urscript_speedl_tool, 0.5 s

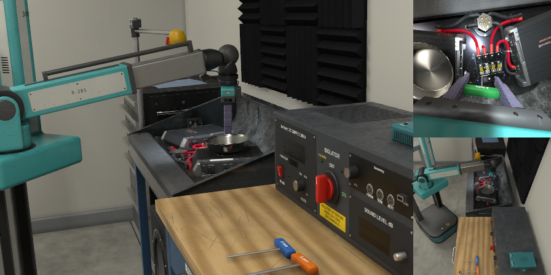R 54 431 2055, -4 100 9, 4 -8 100, 75. Camera 1340, -1 22 98, 100 5 0

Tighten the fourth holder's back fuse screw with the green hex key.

speedl(in_tool([-0.001, 0.003, 0.000, 0.01, 0.00, 0.56]), a=5)
rq_move(125)
